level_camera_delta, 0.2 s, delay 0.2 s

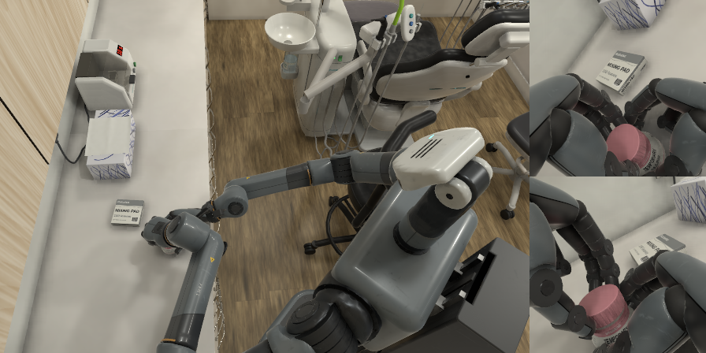R -213 1014 428, -48 47 -74, -86 -6 51, 42, tips 18 12 124, 26 69 125, 6 71 124, -14 43 56. L -212 976 420, 1 100 1, 90 0 -44, 34, tips 18 -21 123, 26 -73 125, 6 -69 124, -14 -43 56. Camera 1156, 5 84 55, 100 -6 0

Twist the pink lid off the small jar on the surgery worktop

R501501501500500500485t503535492i499483495m500483493r500500500 L498498500499495501499t500501500i500499500m500499500r500500500
